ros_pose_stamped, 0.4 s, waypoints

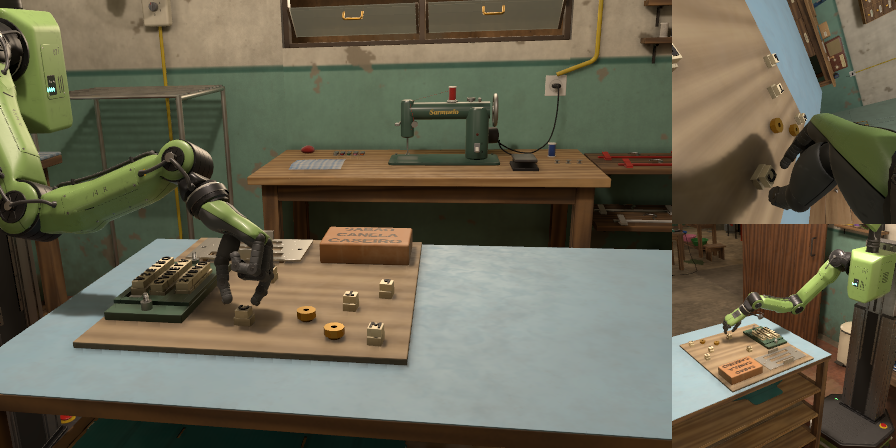R 600 -445 54, -5 -50 -87, 100 -9 0, 15, tips 15 26 125, 15 68 126, 6 44 74, -10 40 66. Base. Camera 821 -1308 407, -9 96 -27, 100 8 -3
pose: {position: {x: 0.6003, y: -0.4454, z: 0.0537}, orientation: {x: 0.713, y: 0.652, z: -0.191, w: 0.173}}
gripper: {position: 0.0152}
thumb: {thumb_x: 0.0150, thumb_y: 0.0258, thumb_z: 0.1248}
index: {index_x: 0.0153, index_y: 0.0682, index_z: 0.1258}
middle: {middle_x: 0.0064, middle_y: 0.0439, middle_z: 0.0739}
ring: {ring_x: -0.0100, ring_y: 0.0403, ring_z: 0.0658}
base: {forward: 0.0000, left: 0.0000, turn_left: 0.000}

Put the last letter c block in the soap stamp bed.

pose: {position: {x: 0.6029, y: -0.4449, z: 0.0430}, orientation: {x: 0.743, y: 0.629, z: -0.174, w: 0.146}}
gripper: {position: 0.0158}
thumb: {thumb_x: 0.0151, thumb_y: 0.0257, thumb_z: 0.1248}
index: {index_x: 0.0152, index_y: 0.0679, index_z: 0.1258}
middle: {middle_x: 0.0063, middle_y: 0.0439, middle_z: 0.0741}
ring: {ring_x: -0.0100, ring_y: 0.0403, ring_z: 0.0659}
